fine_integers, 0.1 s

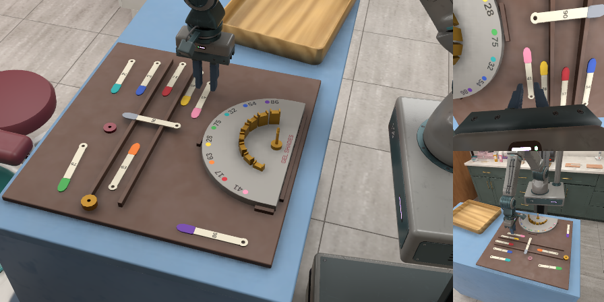R 564 -133 927, -1 0 -100, 99 -14 -1, 22. Camera 401 770 1657, 9 -69 -71, -99 -14 2
56434,-13330,92665,-23701,-20519,74,2198

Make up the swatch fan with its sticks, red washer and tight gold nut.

56416,-13188,92355,-23611,-20622,75,2198
